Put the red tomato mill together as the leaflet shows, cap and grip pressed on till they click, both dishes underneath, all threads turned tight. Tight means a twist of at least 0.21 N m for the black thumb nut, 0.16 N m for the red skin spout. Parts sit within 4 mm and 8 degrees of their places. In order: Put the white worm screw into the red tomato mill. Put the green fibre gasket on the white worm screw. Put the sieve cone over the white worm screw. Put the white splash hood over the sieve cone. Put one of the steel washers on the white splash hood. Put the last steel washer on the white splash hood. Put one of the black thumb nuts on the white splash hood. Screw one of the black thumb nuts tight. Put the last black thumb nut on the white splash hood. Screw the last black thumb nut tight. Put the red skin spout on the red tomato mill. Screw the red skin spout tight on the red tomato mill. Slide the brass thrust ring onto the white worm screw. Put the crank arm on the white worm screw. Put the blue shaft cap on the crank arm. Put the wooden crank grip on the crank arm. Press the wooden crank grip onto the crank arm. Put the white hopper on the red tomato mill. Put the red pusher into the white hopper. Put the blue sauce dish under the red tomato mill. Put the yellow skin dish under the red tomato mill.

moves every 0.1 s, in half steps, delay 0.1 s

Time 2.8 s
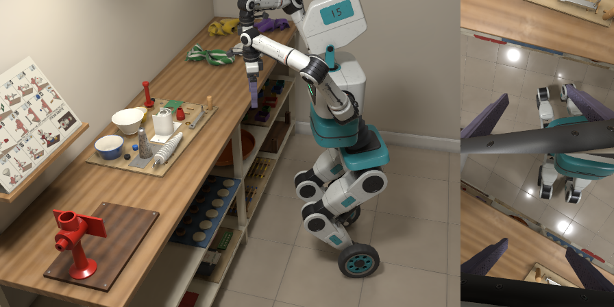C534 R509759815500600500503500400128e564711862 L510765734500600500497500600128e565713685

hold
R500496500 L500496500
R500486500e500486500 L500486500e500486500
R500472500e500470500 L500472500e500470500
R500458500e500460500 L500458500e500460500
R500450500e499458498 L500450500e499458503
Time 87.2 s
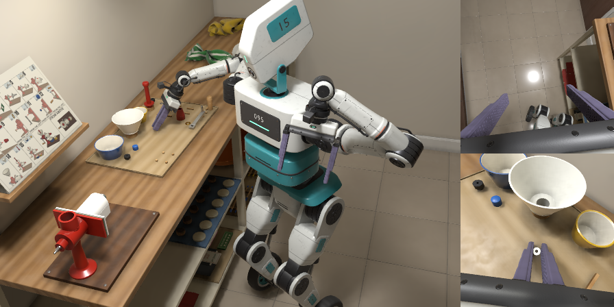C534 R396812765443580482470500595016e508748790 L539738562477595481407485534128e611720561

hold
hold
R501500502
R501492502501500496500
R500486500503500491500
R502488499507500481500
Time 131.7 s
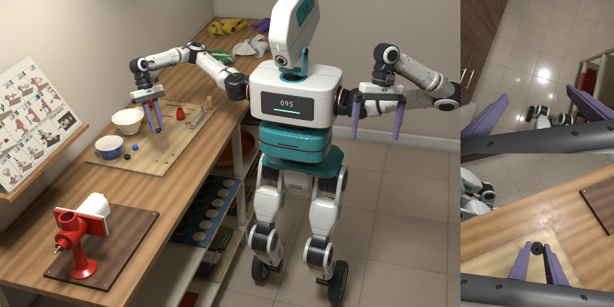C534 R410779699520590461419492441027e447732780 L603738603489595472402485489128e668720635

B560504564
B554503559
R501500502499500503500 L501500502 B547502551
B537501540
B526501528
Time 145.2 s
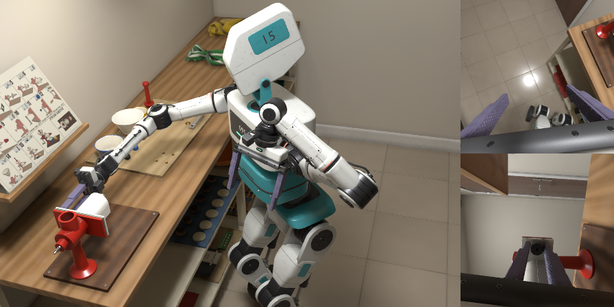C534 R350772576466501406499600501032e417758699 L500738540473596487419485557128e569720521

R500500500537498602500
R500500500537498602500
R500500500537498602500
R502500499537498602500
R500500500537500602500
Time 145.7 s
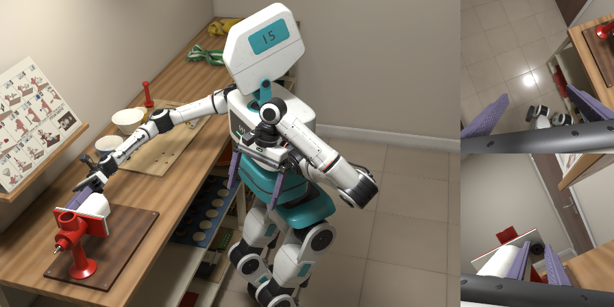C534 R350772576466501406419550530032e418764699 L500738540473595487419485557128e569720521

R500500500537500602500
R500500500537500602500
R500500500537498602500
R500500500537498602500
R500500500537500602500
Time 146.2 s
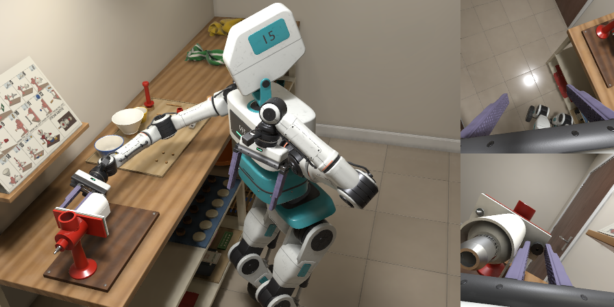C534 R350772576466500406418451529032e420770698 L500738540473595487419485557128e570720521

R502500499537500602500
R502500499534500594500
R500500500523500558500
hold
hold
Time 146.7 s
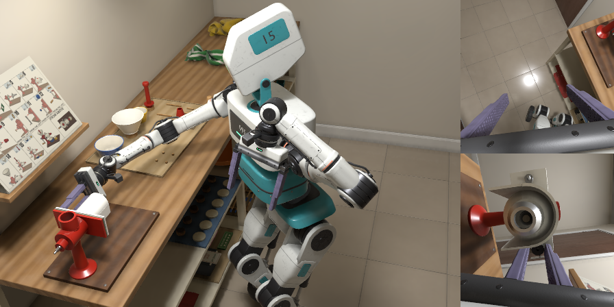C534 R350772576466500406476403508032e422774696 L500738540473596487419485557128e570720521

R500500500499500498468
hold
hold
hold
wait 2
R500500500484500457500e495490504
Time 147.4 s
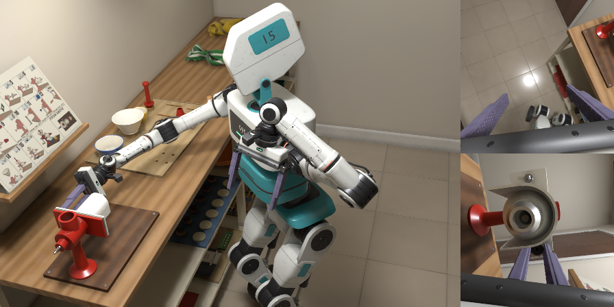C534 R350772576466501406475403508026e422774696 L500738540473595487419485557128e570720521

R500500500468500414500
R500500500462500401500
R500500500462502399500
R500500500463502398500
R500500500463500398500
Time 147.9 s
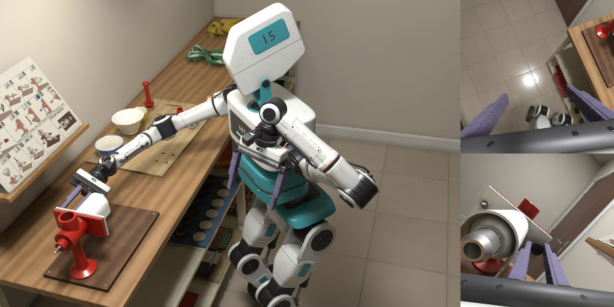C534 R350772576466500406415457530026e420771698 L500738540473595487419485557128e569720521

R500500500463502398500
R500500500463502398500e491474505
R500500500462500399500
R500500500463502398500
R500500500463502398500
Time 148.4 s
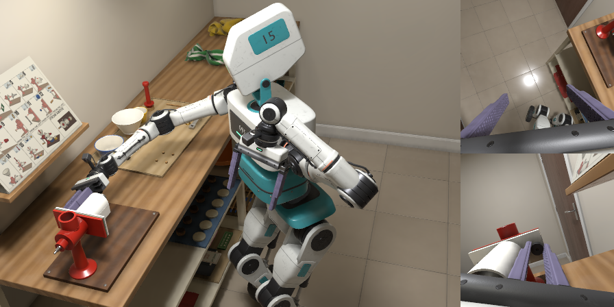C534 R350772576466500406422555529026e418765699 L500738540473595487419485557128e569720521

R500502500463500398500
R500502500463500398500
R500502500463500398500
R500502500463500398500
R502502499463502398500
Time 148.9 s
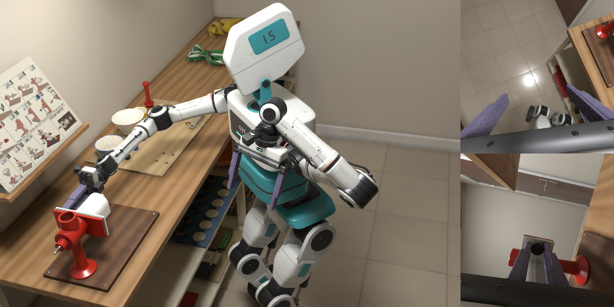C534 R350772576466501406505600499026e417760699 L500738540473595487419485557128e569720521

R502502499463500398500
R501502497463500398500
R501500497463500398500
R502500499463500398500e496466495
R502500499463500398500
